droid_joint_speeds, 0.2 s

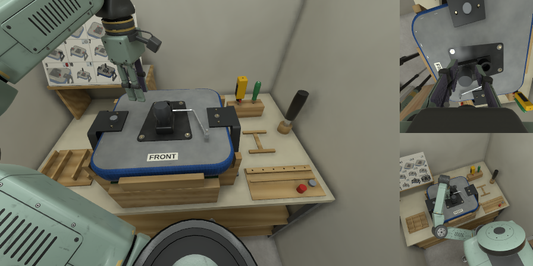R joints -72 115 66 95 61 109 71, 653 138 1071, 0 0 -100, 97 -25 0, 37. Torso joints 598. Base. Head -4 47. Camera 235 -5 1328, 68 -5 -73, -7 -100 0

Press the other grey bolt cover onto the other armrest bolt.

[0.20, 0.09, -0.17, 0.35, -0.23, -0.08, -0.31, 0.69, 0.001, 0.000, 0.000, 0.00, 0.00, 0.00]
